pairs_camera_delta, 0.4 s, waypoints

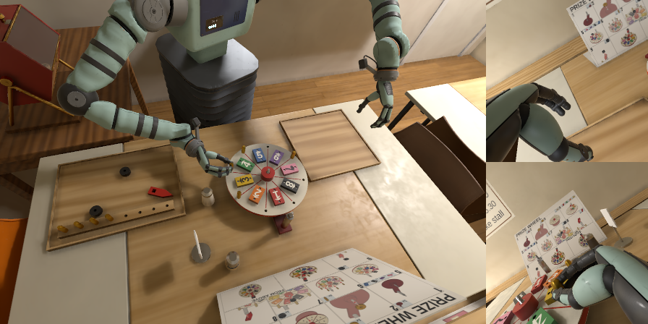R -44 11 724, 98 17 11, -8 81 -58, 8, tips 13 30 105, 17 51 106, 3 50 106. L 401 -144 743, -33 62 71, -40 -78 49, 57, tips 13 -4 104, 18 -74 105, 4 -74 105. Base. Camera 706, 7 -55 -83

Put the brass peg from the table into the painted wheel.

R: position x=-2 y=+2 z=+3 rotation rx=-0.5 ry=+0.1 rz=-0.1 grip=-8 thumb thumb_x=+1 thumb_y=+12 thumb_z=-4 index index_x=+0 index_y=-8 index_z=-3 middle middle_x=+0 middle_y=-4 middle_z=-2 | L: position x=+0 y=+0 z=+0 rotation rx=+0.0 ry=-0.3 rz=-0.4 grip=-1 thumb thumb_x=+0 thumb_y=+0 thumb_z=+0 index index_x=+0 index_y=+0 index_z=+0 middle middle_x=+0 middle_y=+0 middle_z=+0 | base forward=+0 left=-1 turn_left=+0.0
